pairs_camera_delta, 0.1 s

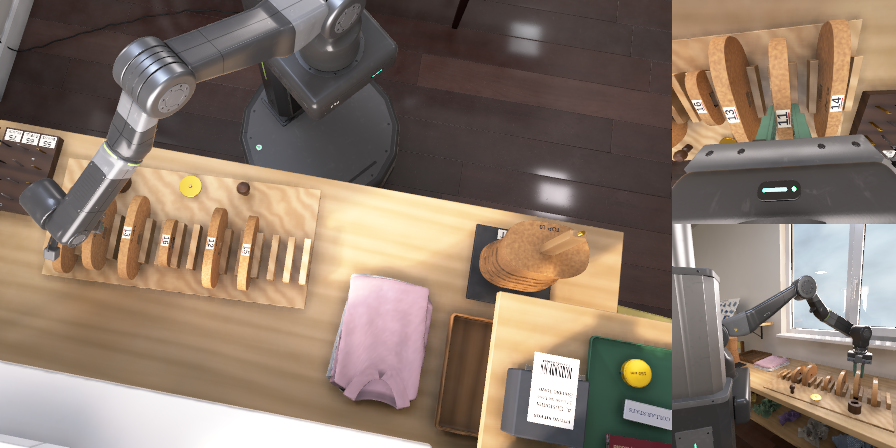R -556 7 1377, 0 21 98, -99 -13 2, 20. Base. Camera 1478, 1 -21 -98

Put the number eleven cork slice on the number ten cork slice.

position x=+4 y=-8 z=-43 rotation rx=-1.0 ry=-0.7 rz=+0.4 grip=-20 | base forward=+0 left=+0 turn_left=+0.0
